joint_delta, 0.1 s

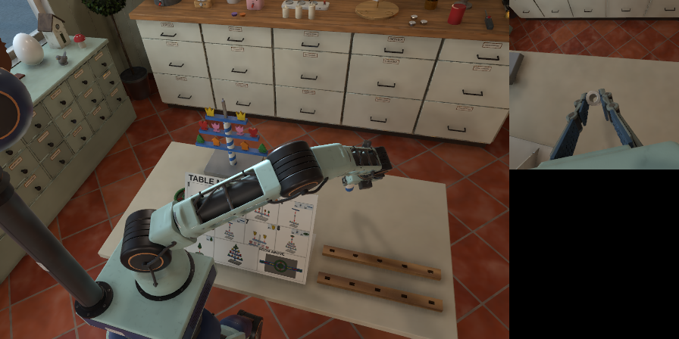R joints 66 61 29 73 7 40 -81, 559 -413 128, 48 19 -86, 38 -92 1, 25. Torso joints 371. Base. Camera -293 -397 1065, 64 25 -72, 29 -95 -8

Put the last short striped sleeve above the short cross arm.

R487444512564505493517475
